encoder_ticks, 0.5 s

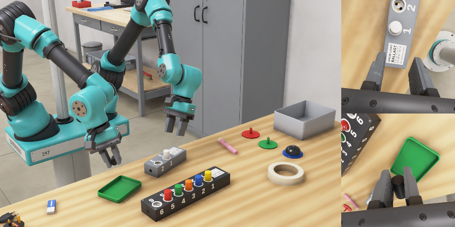R joints -13 39 96 -20 32 59, 708 -144 126, 29 21 -93, -50 -80 -33, 19. L joints -10 35 100 4 38 111, 634 140 116, 11 -40 -91, -96 -27 0, 40. Camera 1728 -667 732, -75 54 -38, 59 80 -3
1905,2489,3137,1819,2414,2715,19,1929,2449,3183,2098,2481,3316,40

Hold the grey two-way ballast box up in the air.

1904,2490,3137,1819,2414,2715,0,1935,2459,3188,2102,2468,3306,84
